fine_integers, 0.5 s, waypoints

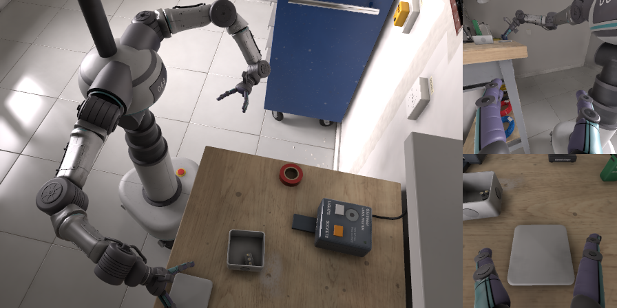R 356 -539 938, 76 0 -66, 5 -100 6, 83, tips 0 -61 89, 8 59 92, -8 59 92. L 318 72 866, -35 -93 -7, -93 35 -12, 83, tips 0 50 96, 8 -49 97, -8 -49 97. Camera 483 -676 1732, -12 54 -84, 97 22 0
35570,-53865,93814,28222,1114,12881,8320,0,-6129,8937,760,5927,9201,-760,5931,9197,31824,7205,86592,9089,-14912,10029,8320,0,5004,9598,760,-4936,9670,-760,-4936,9670

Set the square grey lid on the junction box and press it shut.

35785,-53863,91278,28215,1122,12882,8320,0,-5492,9245,760,6303,8795,-760,6307,8792,31820,7197,86614,9087,-14914,10031,8320,0,5004,9598,760,-4936,9670,-760,-4936,9669
